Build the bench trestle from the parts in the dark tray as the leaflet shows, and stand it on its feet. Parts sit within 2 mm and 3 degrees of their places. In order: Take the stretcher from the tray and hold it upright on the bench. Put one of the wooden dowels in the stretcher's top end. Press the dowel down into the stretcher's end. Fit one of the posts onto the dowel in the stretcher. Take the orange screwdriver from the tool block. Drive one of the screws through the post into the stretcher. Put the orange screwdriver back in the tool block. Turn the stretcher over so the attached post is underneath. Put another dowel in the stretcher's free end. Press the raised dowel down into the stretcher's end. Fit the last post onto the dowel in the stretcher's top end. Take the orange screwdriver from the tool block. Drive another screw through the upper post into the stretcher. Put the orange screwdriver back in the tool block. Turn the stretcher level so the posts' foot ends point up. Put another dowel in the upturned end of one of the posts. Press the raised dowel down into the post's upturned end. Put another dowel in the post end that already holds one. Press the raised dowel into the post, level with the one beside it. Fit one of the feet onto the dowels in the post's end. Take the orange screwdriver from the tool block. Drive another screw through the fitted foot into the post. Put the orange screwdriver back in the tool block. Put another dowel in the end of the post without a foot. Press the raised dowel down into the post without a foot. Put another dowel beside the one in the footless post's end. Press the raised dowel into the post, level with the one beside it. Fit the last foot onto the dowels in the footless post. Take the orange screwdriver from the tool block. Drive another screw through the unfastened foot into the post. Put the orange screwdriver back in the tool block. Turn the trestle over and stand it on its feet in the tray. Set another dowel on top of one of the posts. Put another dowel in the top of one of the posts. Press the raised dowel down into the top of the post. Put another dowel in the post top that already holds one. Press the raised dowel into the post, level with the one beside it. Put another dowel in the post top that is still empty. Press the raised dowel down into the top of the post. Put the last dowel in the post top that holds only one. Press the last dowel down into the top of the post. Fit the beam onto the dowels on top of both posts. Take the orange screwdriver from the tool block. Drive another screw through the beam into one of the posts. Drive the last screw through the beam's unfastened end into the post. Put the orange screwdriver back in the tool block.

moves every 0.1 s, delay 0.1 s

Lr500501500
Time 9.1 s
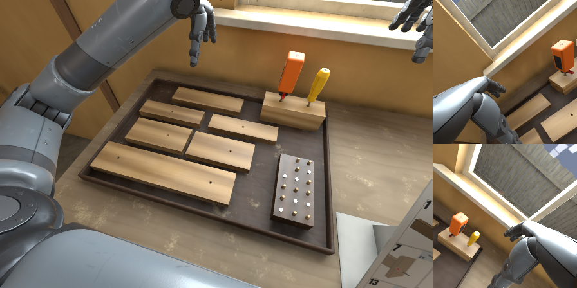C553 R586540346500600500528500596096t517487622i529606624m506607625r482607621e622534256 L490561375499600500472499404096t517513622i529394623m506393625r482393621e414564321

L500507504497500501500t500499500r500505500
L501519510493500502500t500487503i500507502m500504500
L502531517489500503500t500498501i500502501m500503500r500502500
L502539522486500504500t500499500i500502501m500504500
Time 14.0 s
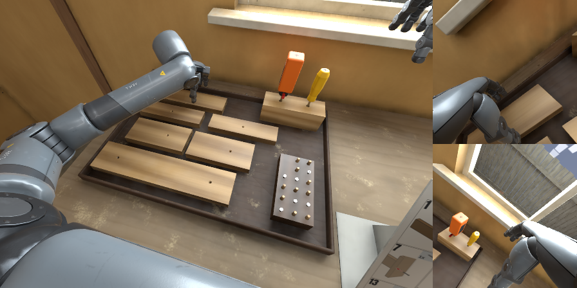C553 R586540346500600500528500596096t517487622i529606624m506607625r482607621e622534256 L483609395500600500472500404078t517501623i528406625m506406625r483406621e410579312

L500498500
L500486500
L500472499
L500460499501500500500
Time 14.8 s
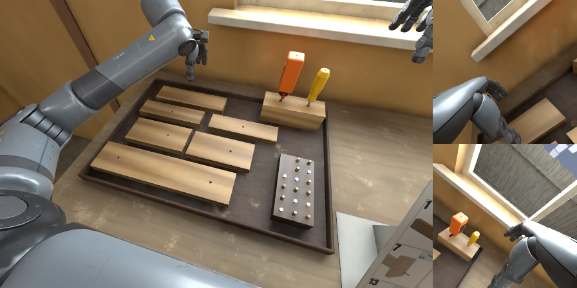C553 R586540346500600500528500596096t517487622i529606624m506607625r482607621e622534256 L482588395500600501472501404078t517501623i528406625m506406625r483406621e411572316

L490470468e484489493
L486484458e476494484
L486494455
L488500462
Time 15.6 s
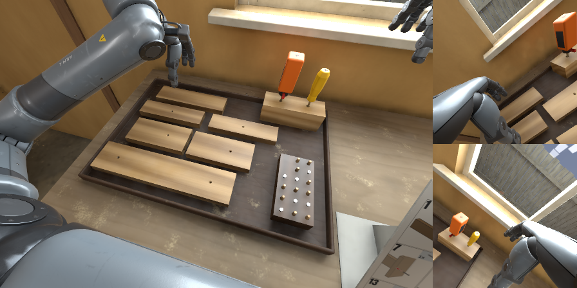C553 R586540346500600500528500596096t517487622i529606624m506607625r482607621e622534256 L475574371500600501472501404078t517501623i528406625m506406625r483406621e398568307

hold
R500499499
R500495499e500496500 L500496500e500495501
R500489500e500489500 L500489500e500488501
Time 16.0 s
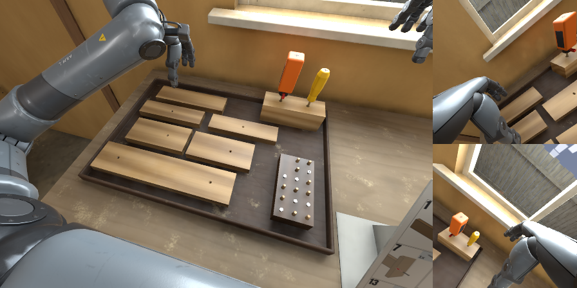C553 R586540345500600500528500596096t517487622i529606624m506607625r482607621e622534256 L475575371500600500472500404078t517501623i528406625m506406625r483406621e398568307

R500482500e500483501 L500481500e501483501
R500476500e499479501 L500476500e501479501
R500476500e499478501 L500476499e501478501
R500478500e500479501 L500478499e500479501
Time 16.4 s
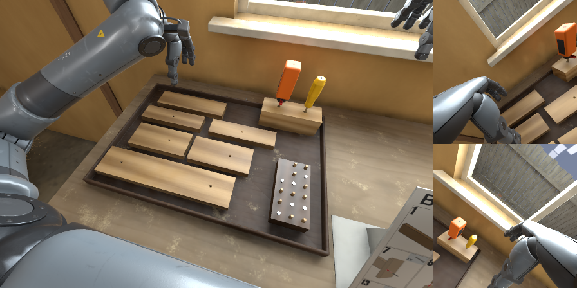C553 R586538346500600500528500596096t517487622i529606624m506607625r482607621e621534256 L476573371500600500472500404078t517501623i528406625m506406625r483406621e399569308

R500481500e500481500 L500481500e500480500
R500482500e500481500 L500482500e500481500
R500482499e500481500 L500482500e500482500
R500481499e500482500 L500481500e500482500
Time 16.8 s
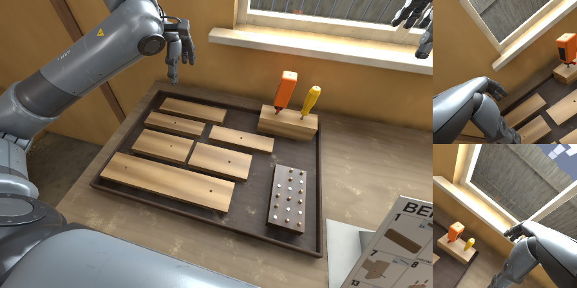C553 R586538346500600499528500596096t517487622i529606624m506607625r482607621e621533256 L476573371500600500472500404078t517501623i528406625m506406625r483406621e399567308

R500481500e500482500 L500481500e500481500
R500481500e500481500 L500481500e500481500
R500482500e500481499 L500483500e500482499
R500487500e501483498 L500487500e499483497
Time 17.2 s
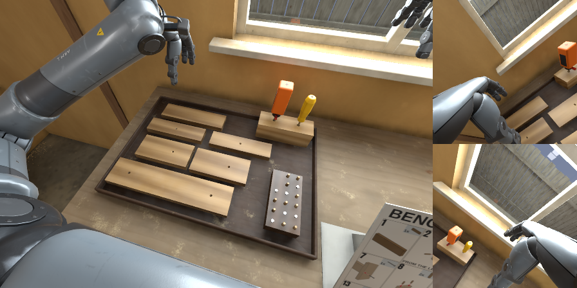C553 R586538346500600500528500596096t517487622i529606624m506607625r482607621e621534256 L476573371500600500472500404078t517501623i528406625m506406625r483406621e399568308

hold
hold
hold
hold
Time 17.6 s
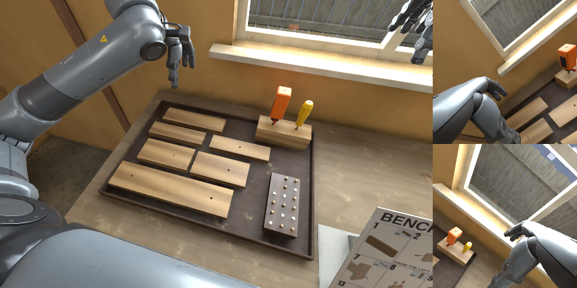C553 R586541346500600500528500596096t517487622i529606623m506607625r482607621e622534256 L476575371500600500472500404078t517501623i528406625m506406625r483406621e398568307

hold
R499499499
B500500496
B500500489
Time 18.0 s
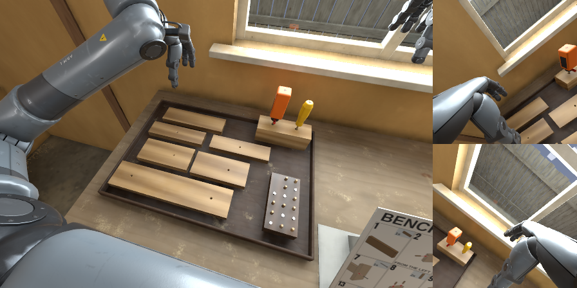C553 R586540346500600500528500596096t517487622i529606623m506607625r482607621e622534256 L476575371500600500472500404078t517501623i528406625m506406625r483406621e398568307

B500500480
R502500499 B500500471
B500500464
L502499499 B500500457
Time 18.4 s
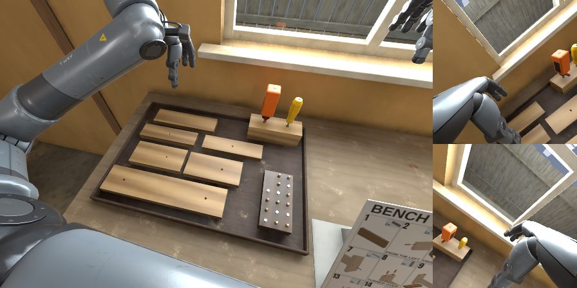C553 R586540345500600499528500596096t517487622i529606623m506607625r482607621e621534257 L476575371500600500472500404078t517501623i528406625m506406625r483406621e397568306

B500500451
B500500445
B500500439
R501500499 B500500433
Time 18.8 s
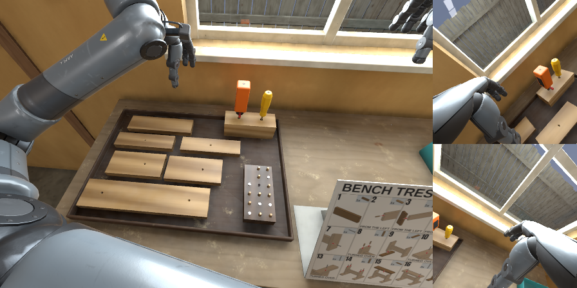C553 R586540345500600500528500596096t517487622i529606623m506607625r482607621e621534258 L476575371500600500472500404078t517501623i528406625m506406625r483406621e397568305

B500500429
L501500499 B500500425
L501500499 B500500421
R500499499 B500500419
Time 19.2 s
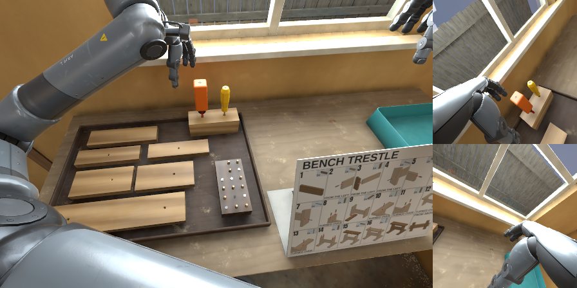C553 R587540345500600500528500596096t517487622i529606623m506607625r482607621e621534259 L476575371500600500472500404078t517501623i528406625m506406625r483406621e396568305

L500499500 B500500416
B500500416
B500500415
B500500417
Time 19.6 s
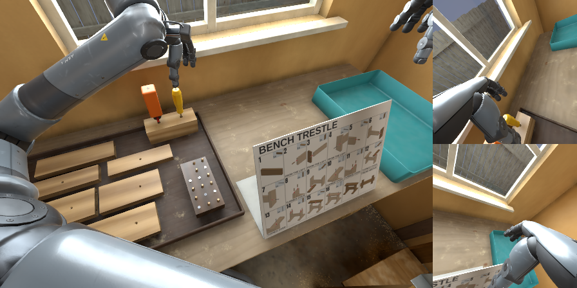C553 R587540345500600499528500596096t517487622i529606623m506607625r482607621e622534255 L476575371500600500472500404078t517501623i528406625m506406625r483406621e399568308

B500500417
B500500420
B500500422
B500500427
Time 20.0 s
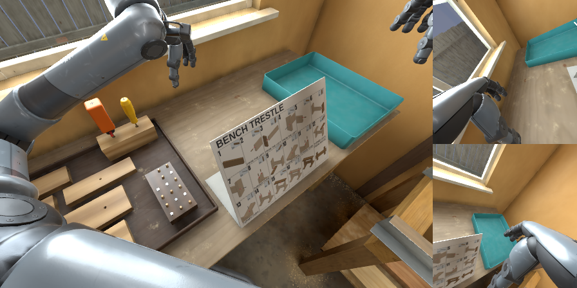C553 R587540345500600500528500596096t517487622i529606623m506607625r482607621e621534259 L476575371500600500472500404078t517501623i528406625m506406625r483406621e396568305

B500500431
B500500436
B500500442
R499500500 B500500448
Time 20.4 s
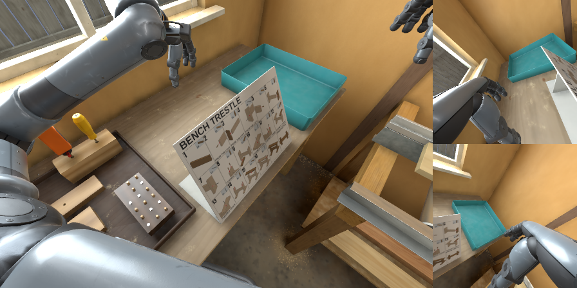C553 R587540345500600500528500596096t517487622i529606623m506607625r482607621e621534258 L476575371500600500472500404078t517501623i528406625m506406625r483406621e397568306

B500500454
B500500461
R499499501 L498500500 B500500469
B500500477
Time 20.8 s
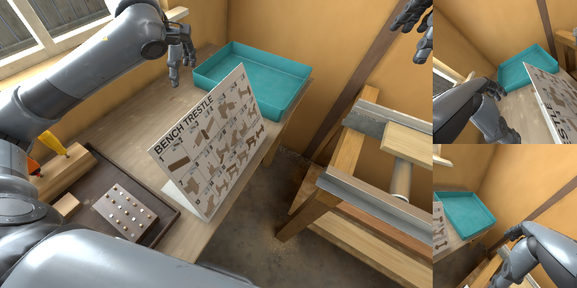C553 R586540345500600500528500596096t517487622i529606623m506607625r482607621e621534257 L476575371500600500472500404078t517501623i528406625m506406625r483406621e398568307

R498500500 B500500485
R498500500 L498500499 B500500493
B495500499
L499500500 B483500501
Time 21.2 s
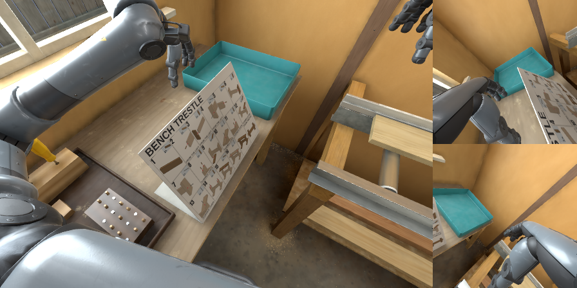C553 R586540345500600500528500596096t517487622i529606623m506607625r482607621e621534256 L476575371500600500472500404078t517501623i528406625m506406625r483406621e398568307

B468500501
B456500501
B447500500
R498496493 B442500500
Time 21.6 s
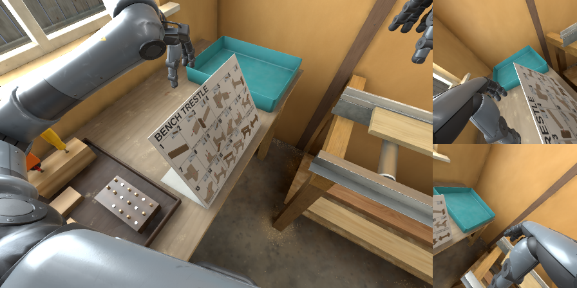C553 R586541345500600499528501596096t517487622i529606623m506607625r482607621e622534257 L475575371500600500472500404078t517501623i528406625m506406625r483406621e399568309

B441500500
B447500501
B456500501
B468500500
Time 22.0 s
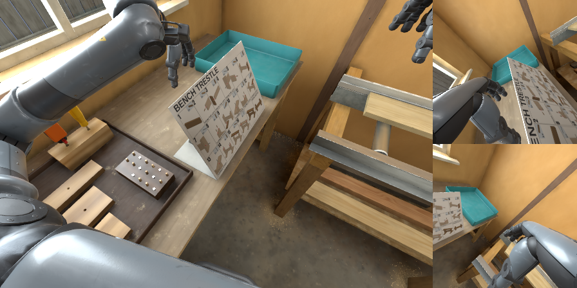C553 R586540346500600500528500596096t517487622i529606623m506607625r482607621e623534259 L476574371500600501472501404078t517501623i528406625m506406625r483406621e399568311

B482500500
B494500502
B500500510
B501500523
